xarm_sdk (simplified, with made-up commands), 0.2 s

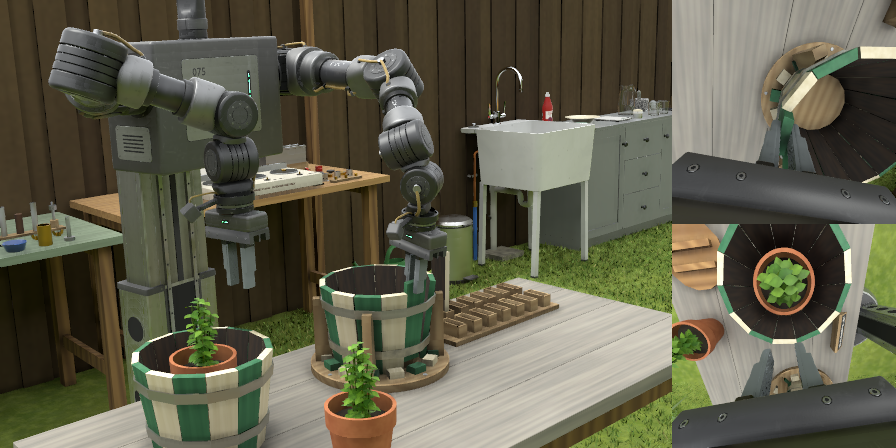R 460 -281 277, 1 1 -100, -100 0 -1, 30. L 581 62 198, -13 3 -99, -98 18 13, 11. Base. Camera 1523 -1237 684, -64 73 -22, 76 65 -4
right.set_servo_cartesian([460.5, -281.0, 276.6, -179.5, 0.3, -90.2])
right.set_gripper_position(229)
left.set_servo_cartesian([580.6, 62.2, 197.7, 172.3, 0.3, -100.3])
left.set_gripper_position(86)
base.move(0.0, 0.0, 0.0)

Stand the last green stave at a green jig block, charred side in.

right.set_servo_cartesian([460.2, -281.0, 276.6, -179.5, 0.3, -90.2])
left.set_servo_cartesian([579.8, 61.9, 181.7, 172.3, 0.2, -100.3])
left.set_gripper_position(1)
base.move(0.1, 0.0, 0.0)
